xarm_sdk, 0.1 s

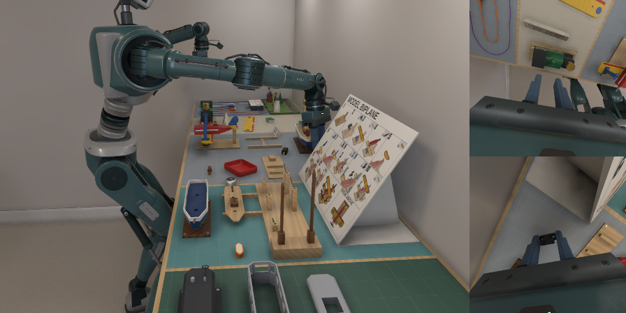R 586 -341 79, 7 -17 -98, -88 -47 2, 31. L 383 345 234, 0 1 -100, -30 -95 -1, 26. Base. Camera -113 -1417 500, 32 88 -34, 94 -35 -2
right.set_servo_cartesian([585.9, -340.9, 78.6, 178.8, -10.2, -62.0])
right.set_gripper_position(243)
left.set_servo_cartesian([382.5, 345.0, 233.6, -179.7, -0.1, -17.6])
left.set_gripper_position(200)
base.move(0.0, 0.0, 0.0)

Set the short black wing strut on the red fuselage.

right.set_servo_cartesian([559.9, -308.1, 108.7, 177.4, -8.2, -49.7])
right.set_gripper_position(191)
